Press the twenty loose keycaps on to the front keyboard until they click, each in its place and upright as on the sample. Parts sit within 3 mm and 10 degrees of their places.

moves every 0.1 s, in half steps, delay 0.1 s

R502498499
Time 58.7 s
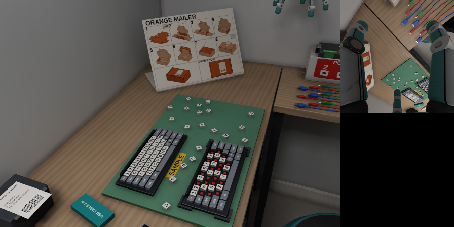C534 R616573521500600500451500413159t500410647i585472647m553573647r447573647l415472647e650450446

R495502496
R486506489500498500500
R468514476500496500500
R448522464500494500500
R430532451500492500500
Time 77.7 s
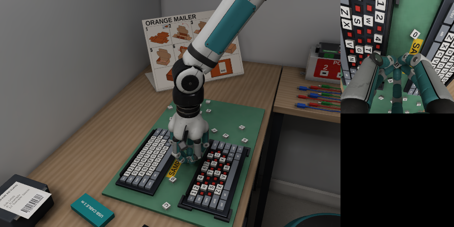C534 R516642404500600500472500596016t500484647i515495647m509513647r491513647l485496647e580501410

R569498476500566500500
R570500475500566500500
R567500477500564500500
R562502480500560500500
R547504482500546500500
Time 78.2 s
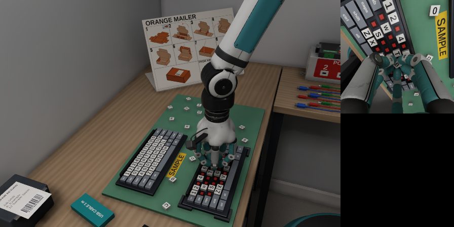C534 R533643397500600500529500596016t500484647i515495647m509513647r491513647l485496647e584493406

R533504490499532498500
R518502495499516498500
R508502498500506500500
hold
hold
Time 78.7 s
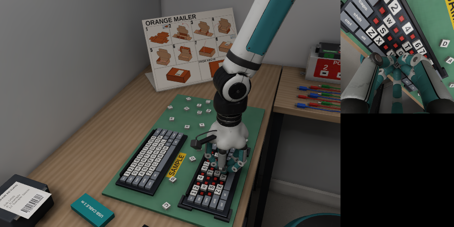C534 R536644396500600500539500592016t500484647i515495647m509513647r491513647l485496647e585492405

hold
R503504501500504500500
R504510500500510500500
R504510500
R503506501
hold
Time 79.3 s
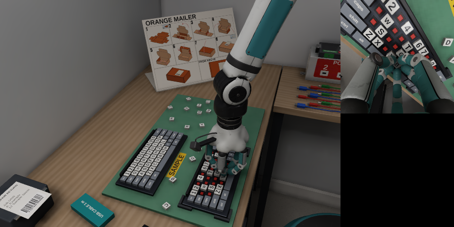C534 R536646396501600500543500590016t500484647i515495647m509513647r491513647l485496647e584493405

Rr500498499l502500499
hold
hold
Rt500501500i499500500m500499500r500499500l501500500
Rt500499500i500499500m501500500r501500500l500501500
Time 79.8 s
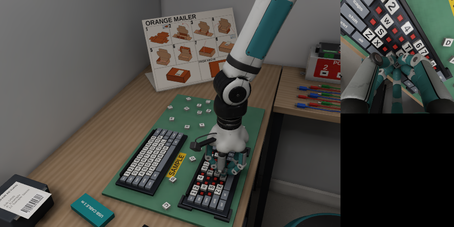C534 R536646396500600500543500590016t500484647i515495647m509513647r490513647l485495647e584493405

Ri501500500r500501500l499500500
Rt500499500i501500500m501501500
Rt500499500i502500500r499501500l498499500
Rt500498500m501502500r499502500
Rt500494500i506498500m504506500r496505500l494498500
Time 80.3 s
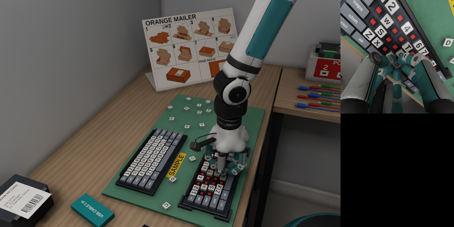C534 R536646396500600500543500590019t500483647i516495647m510513647r490514647l484495647e584494405

Rt500493500i507498500m504506500r496506500
Rt500494500m503504500r497504500
Rt500496500i503499500m501501500r499501500
R503496501
R506490504500502500500l501500500
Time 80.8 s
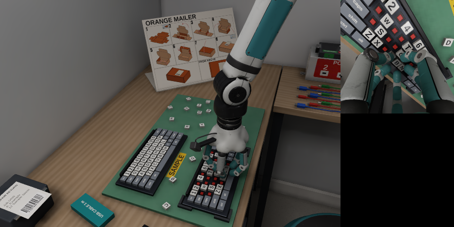C534 R536646396501600500543500590031t500475646i522493646m513518646r487518647l479493647e584493405

R515486520500506500500t500501500i499500500m499499500r501499500
R527482544500510500500
R542482573501516502500t500502500l499500500
R557486599501524502500t500501500r501499500l501500500
R567494612500528500500m499499500
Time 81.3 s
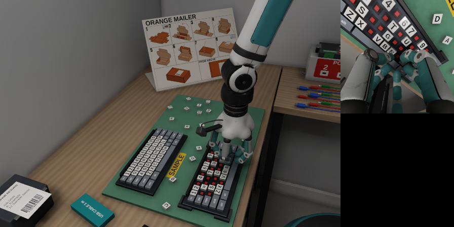C534 R547642414500600500557500582028t500477646i522493646m513517646r488517647l480493647e587487414

R567504612500528500500m500501500r500501500l499500500
R558514596500524500500i499501500m500499500r500500499l500500499
R545520569500516500500t500501500m501501500r499501500l499500500
R527520540502510499500
R513516516
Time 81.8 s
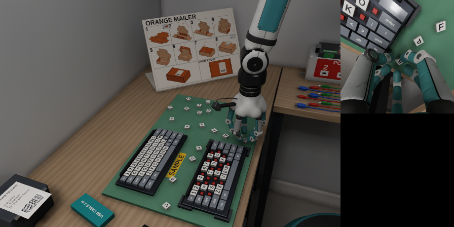C534 R558646433500600500569500572028t500477646i521494646m513517646r487518646l480493646e588486429

R505510504
Rl499500500
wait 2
R503498501
R503500501t500501500i499500500m499499500r501499500l501500500
R503510501t500504500i496501500m497496500r503496500l504501500
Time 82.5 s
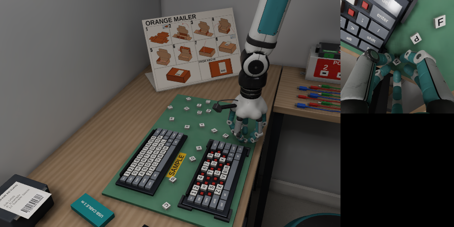C534 R558648434500600500569499572029t500478646i521494646m513518646r487518646l479493646e587488429

R502520499
R502516499t500504500i496501500m497496500r503496500l504501500
Rt500504500i496501500m498497500r502497500l504501500
Rt500501500i499500499m499499499r501499499l501501499
Ri499500499m498498499r501498499l502501499
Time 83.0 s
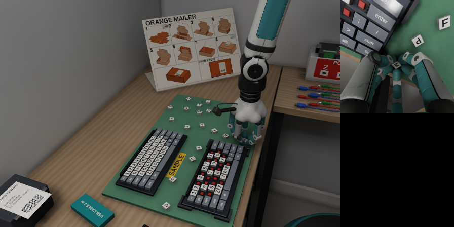C534 R558650433500600501569499572018t500483646i516495646m510514647r490513647l484494647e586490429

Rt500500499
Ri499500500
Rt500501500
Rm500499500
hold
Rl501500500
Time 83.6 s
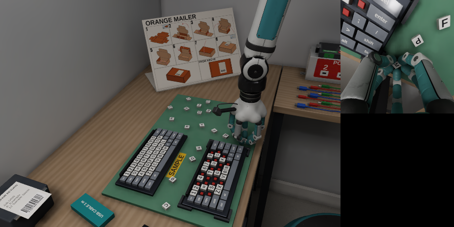C534 R558651433500600501569499572017t500483646i515495646m509513646r490513646l485495646e586490429

R504490500
R504478500
R501466497498498501500
R496460493498496501500
R486466478500492500500r501500500
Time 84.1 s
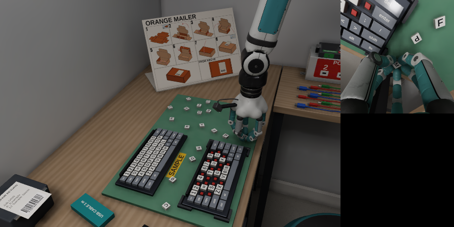C534 R558644433500600500569500573017t500483646i515495646m510513647r490513646l485495646e589485429

R476478458500484500500
R461490437500476500500
R450498420500470500500r500499500
R447502415500468500500r501498500
R452502419500470500500
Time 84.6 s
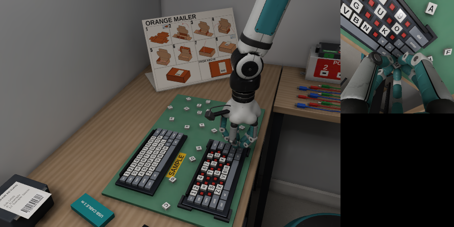C534 R545642413500600501548499588017t500483646i515495646m510513647r491513647l485495646e587486416

R464504440498478501500r501499499
R477504460498486501500
R487502480498492501500
R496502493
hold
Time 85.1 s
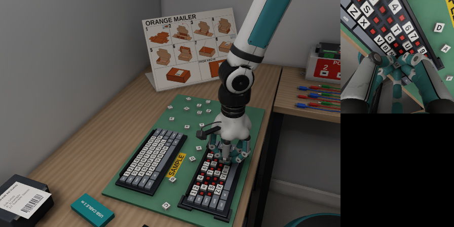C534 R540644405500600500539500592017t500483646i515495646m510513647r491513646l485495646e585490410

hold
hold
R503504501500494500500
R503510501500492500500r500499500
R503510501500494500500i499500500
R503506501
